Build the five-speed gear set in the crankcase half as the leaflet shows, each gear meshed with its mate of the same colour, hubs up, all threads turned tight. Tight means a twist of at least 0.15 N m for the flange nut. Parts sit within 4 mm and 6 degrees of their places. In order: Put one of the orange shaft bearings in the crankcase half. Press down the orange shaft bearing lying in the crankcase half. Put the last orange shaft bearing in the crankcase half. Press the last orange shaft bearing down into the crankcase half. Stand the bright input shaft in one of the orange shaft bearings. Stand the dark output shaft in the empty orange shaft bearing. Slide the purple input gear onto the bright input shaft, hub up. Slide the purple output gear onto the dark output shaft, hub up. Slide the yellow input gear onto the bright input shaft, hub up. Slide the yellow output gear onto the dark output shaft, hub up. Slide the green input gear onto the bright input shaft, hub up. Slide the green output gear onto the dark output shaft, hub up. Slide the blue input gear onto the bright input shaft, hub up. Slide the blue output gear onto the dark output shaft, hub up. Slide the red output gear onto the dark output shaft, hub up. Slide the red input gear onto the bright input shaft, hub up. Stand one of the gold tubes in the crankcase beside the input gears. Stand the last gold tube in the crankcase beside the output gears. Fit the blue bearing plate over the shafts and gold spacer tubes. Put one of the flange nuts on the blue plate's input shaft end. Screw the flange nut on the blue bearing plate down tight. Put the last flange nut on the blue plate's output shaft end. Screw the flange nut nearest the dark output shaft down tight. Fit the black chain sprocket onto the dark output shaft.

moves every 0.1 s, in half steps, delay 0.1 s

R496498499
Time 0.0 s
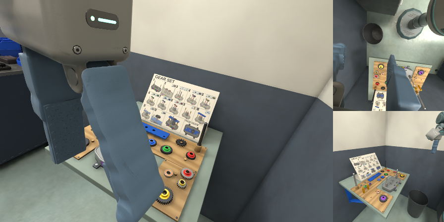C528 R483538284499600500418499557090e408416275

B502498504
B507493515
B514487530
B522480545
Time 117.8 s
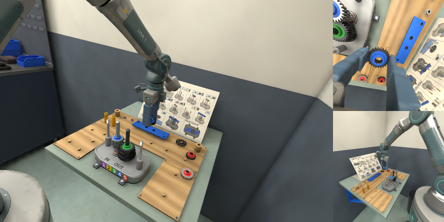C528 R500593401503600508538492592048e446477335

R439464409
R439480406
R445496417
R458502436
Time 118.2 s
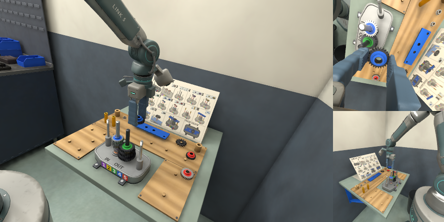C528 R488585384503600508538491592048e434467320

R475504465
R491500486
hold
hold
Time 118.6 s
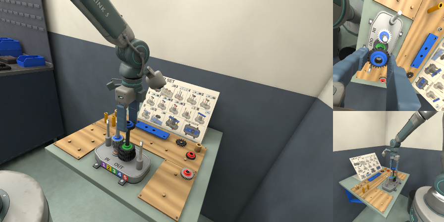C528 R483585376502600508538492592048e429465314

R497496497
hold
R497498497
R497506497
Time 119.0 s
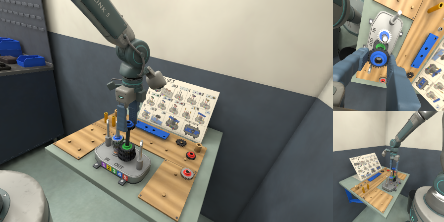C528 R483585376502600507538492592048e429465314

R497516497
R498520499
R498522499
R500536497
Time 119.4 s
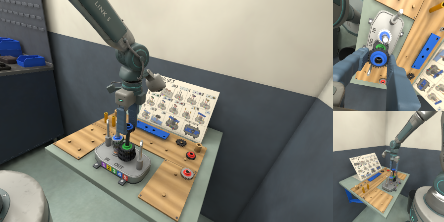C528 R483588376502600507538492592048e430465316

R498552496
R497556497
R497550497
R497536497
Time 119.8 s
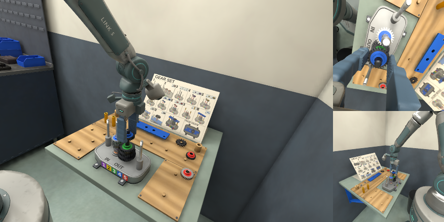C528 R483598375502600507538492592048e435467320

R497524497
R497516497
R497512497
R498506499
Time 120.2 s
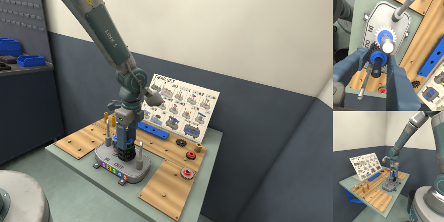C528 R483605375502600507538492592048e438469324

hold
hold
hold
R497498497500500500510
hold
